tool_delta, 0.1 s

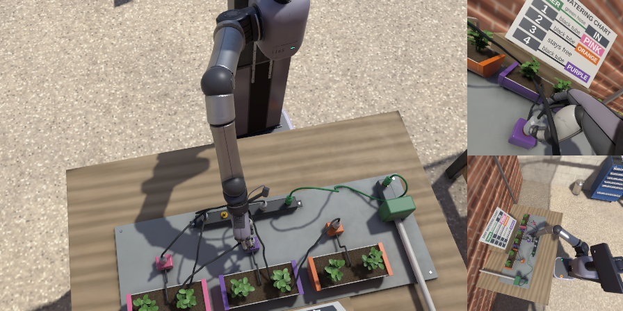R 49 1341 378, 28 95 -11, -8 -9 -99, 29, tips 13 19 104, 20 60 105, 6 62 105, -9 34 56. Base. Camera 2263, 0 90 44, 100 0 0

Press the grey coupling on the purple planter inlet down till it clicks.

R501501499500500500499t500500500i500500500m499499500r500500499 B500500500
